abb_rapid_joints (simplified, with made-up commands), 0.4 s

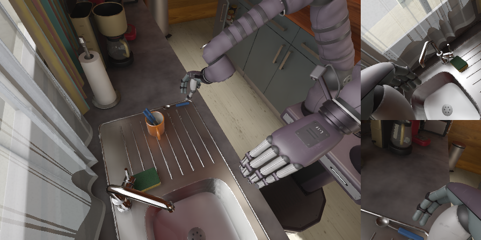R joints 6 24 -12 99 111 -46 -49, 594 -438 964, 35 1 -94, -10 -99 -5, 30, tips 15 19 140, 24 64 140, 6 65 141, -9 32 70, -22 32 62. L joints -40 17 -4 99 -46 51 56, 593 16 1208, 0 0 -100, -100 0 0, 114, tips 15 24 137, 21 -109 141, 4 -109 141, -13 -110 136, -28 -111 118. Torso joints 541. Camera 860 102 1608, -24 -53 -82, -92 38 3
T_ROB_R: MoveAbsJ [6.2,23.6,-12.0,98.6,110.8,-46.2,-49.1], v10, fine, tool0;
T_ROB_R: g_MoveTo 30.1;
T_ROB_R: Set_thumb [15.2,19.4,139.8];
T_ROB_R: Set_index [23.7,64.4,140.4];
T_ROB_R: Set_middle [5.8,64.5,140.6];
T_ROB_R: Set_ring [-8.9,32.4,70.0];
T_ROB_R: Set_little [-22.3,32.2,62.3];
T_ROB_L: MoveAbsJ [-39.9,17.4,-3.8,99.5,-46.5,50.8,56.2], v10, fine, tool0;
T_ROB_L: g_MoveTo 114.2;
T_ROB_L: Set_thumb [15.0,24.4,137.4];
T_ROB_L: Set_index [21.1,-109.2,140.6];
T_ROB_L: Set_middle [4.0,-109.3,140.5];
T_ROB_L: Set_ring [-12.6,-110.0,135.9];
T_ROB_L: Set_little [-28.1,-111.1,118.1];
Set_torso [541.4];

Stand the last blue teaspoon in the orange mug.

T_ROB_R: MoveAbsJ [9.6,31.5,-10.6,89.0,120.3,-57.8,-67.9], v100, fine, tool0;
T_ROB_R: g_MoveTo 30.6;
T_ROB_R: Set_thumb [15.1,19.5,139.8];
T_ROB_R: Set_index [23.6,65.0,140.4];
T_ROB_R: Set_middle [5.9,64.7,140.7];
T_ROB_R: Set_ring [-8.9,32.3,70.1];
T_ROB_R: Set_little [-22.5,32.4,61.8];
